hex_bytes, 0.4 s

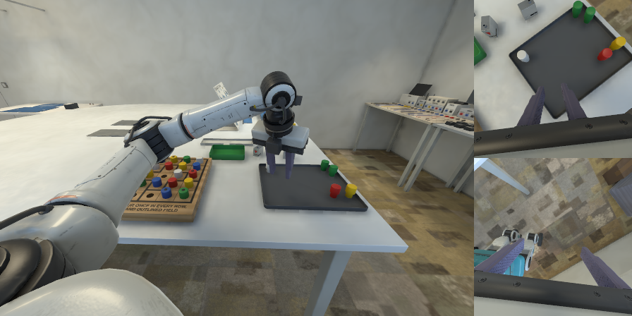R 422 101 -146, 0 100 0, 71 0 -70, 128. L 132 284 453, 20 92 33, 85 0 -53, 38. Base. Head 45 28. Camera 376, 0 46 89, 100 0 0

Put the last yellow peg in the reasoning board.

800800800800800800000AB0D0792276B835925B44800800800800800
